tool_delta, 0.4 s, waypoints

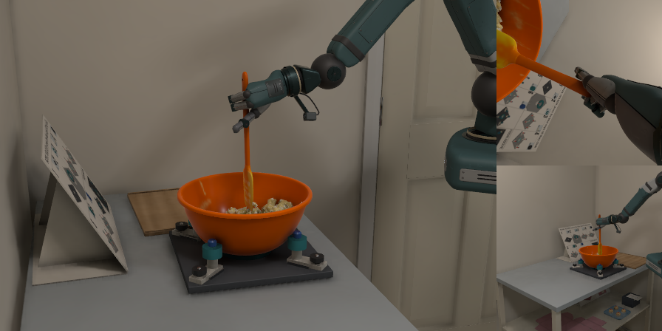R -53 275 1369, -87 32 37, -42 -9 -90, 0, tips 66 96 78, 23 46 56, 5 45 54. Base. Camera 606, 0 28 96, 100 0 0

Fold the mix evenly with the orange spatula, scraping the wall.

R496500499500500500500t499500501i501502499m500503499 B500500500
